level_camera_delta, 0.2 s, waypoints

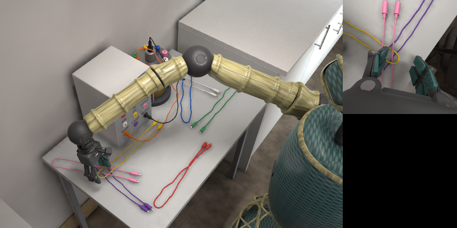R -256 1225 740, 16 99 -7, -39 0 -92, 65. Base. Camera 1283, 1 76 65, 100 -2 0

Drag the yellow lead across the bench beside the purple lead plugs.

R500507499499500496460 B500500500
